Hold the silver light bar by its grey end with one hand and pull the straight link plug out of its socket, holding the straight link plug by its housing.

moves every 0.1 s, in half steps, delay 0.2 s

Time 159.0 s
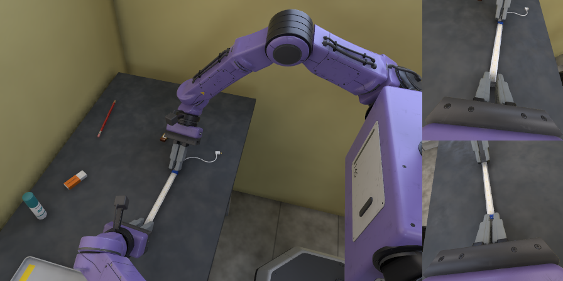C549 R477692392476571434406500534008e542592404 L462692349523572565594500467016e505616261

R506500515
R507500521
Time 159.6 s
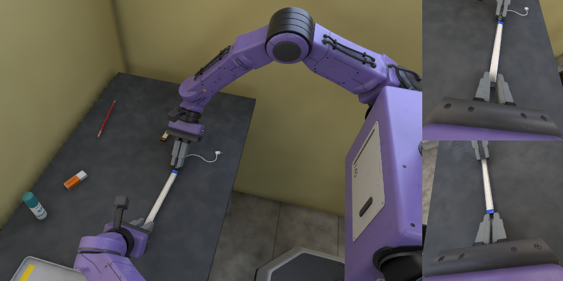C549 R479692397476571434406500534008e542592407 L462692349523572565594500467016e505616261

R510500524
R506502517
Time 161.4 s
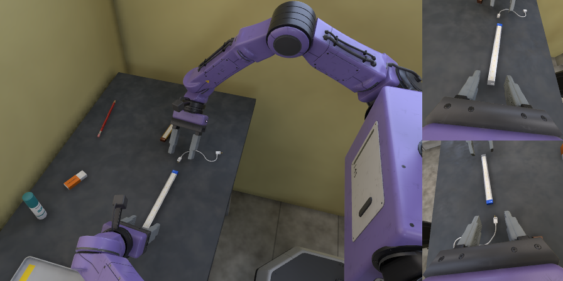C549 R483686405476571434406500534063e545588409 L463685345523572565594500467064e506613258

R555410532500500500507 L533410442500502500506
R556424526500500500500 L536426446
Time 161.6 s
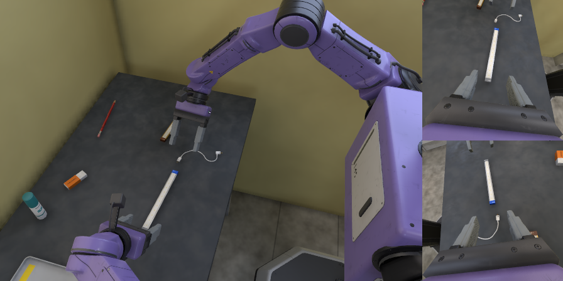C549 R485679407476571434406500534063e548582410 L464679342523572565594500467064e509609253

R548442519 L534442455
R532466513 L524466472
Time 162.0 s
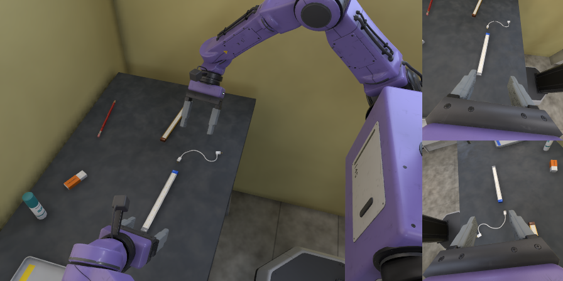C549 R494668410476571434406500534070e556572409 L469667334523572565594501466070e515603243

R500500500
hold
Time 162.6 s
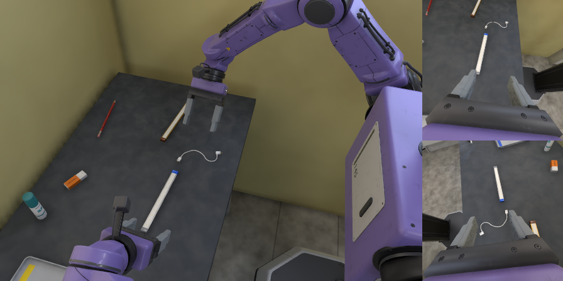C549 R494668411476571434406500534070e556572409 L470667333523572565594500466070e516603242

hold
hold
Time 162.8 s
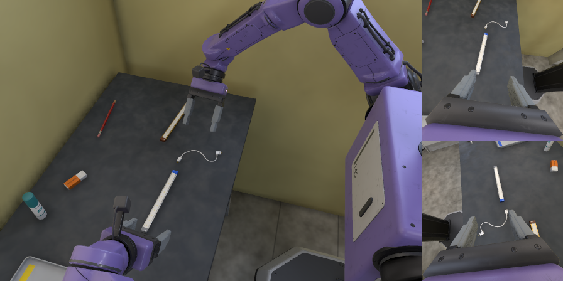C549 R494668411476571434406500534070e556572409 L470667333523572565594500466070e516603242

hold
hold
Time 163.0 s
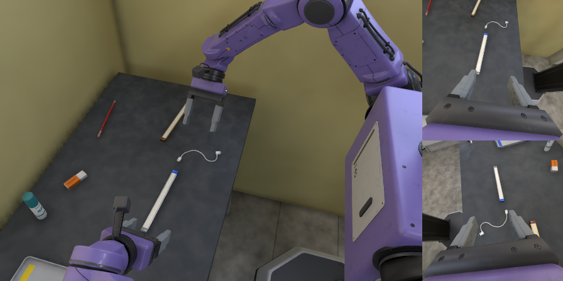C549 R494668411476571434406500534070e556572409 L470667333523572565594500466070e516603242

hold
hold
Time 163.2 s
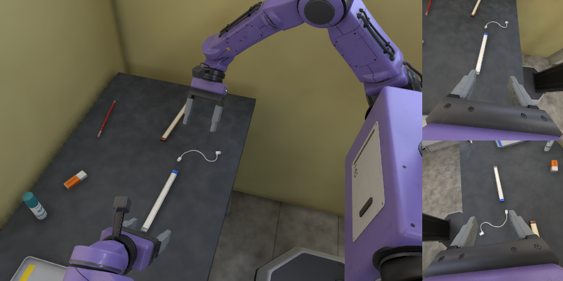C549 R494668411476571434406500534070e556572409 L470667333523572565594500466070e516603242

done
